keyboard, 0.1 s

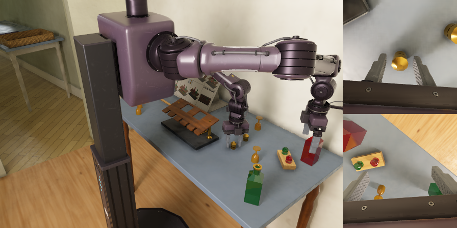R 491 581 816, 0 100 0, -22 0 -97, 110. L 275 756 1045, -1 100 0, 99 1 10, 47. Base. Camera 780, -1 49 87, 100 3 0

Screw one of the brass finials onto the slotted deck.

L> x40
